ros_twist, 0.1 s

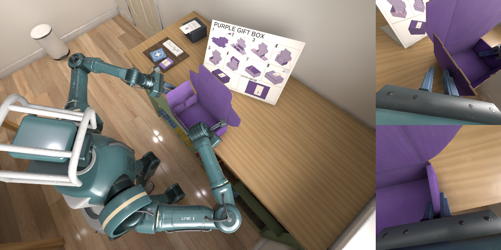R 493 -162 867, 44 -2 -90, -4 -100 0, 9. L 487 126 944, 61 -50 -61, -63 -78 0, 22. Base. Camera 239 -406 1698, 21 41 -89, 77 -63 -11

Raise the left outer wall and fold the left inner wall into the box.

right_twist: {linear: {x: 0.000, y: 0.000, z: 0.000}, angular: {x: 0.00, y: 0.00, z: 0.00}}
right_gripper: {position: 0.000}
left_twist: {linear: {x: 0.064, y: -0.128, z: 0.047}, angular: {x: 0.22, y: 0.37, z: 0.49}}
left_gripper: {position: 0.036}
cmd_vel: {linear: {x: 0.000, y: 0.000}, angular: {z: 0.00}}
